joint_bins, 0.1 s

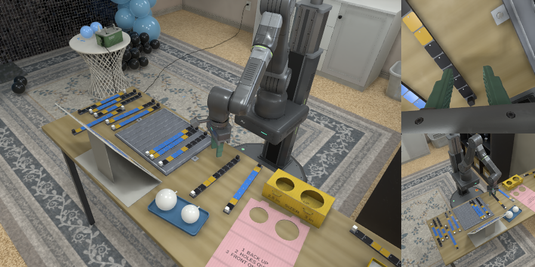R joints -16 35 90 0 55 42, 532 64 82, 0 0 -100, -44 -90 1, 38. Torso joints 337. Base. Camera 1175 572 841, -57 -52 -64, -69 72 2

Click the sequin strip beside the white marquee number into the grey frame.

118 128 126 127 130 149 88 128 128 128 128
